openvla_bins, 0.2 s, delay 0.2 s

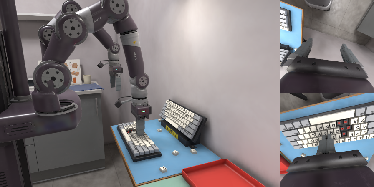R 0 164 751, 2 97 22, -32 -20 93, 5. L -148 -40 1049, 2 97 22, -44 -19 88, 94. Base. Camera 369, -2 -97 -22

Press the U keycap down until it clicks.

134 119 121 128 140 132 21 129 128 129 128 128 128 255 128 128 128
